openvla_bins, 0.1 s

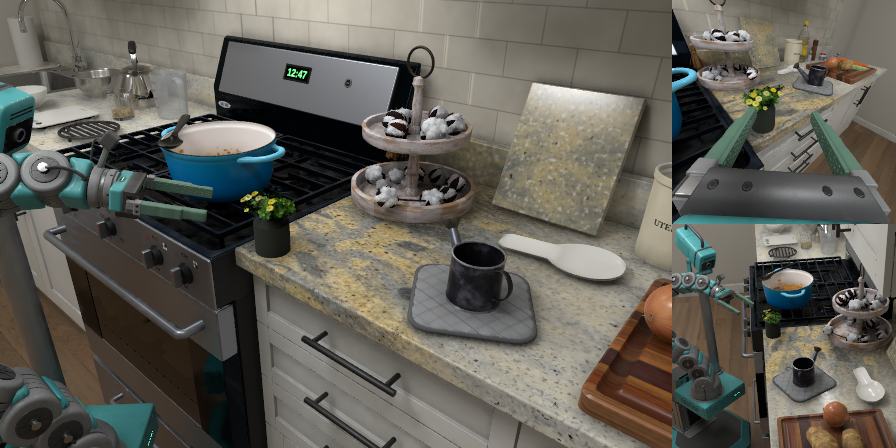R -222 -35 886, 97 15 18, 9 46 -88, 80. Camera 1405, 0 -89 -45

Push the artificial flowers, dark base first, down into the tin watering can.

125 131 138 128 127 125 255
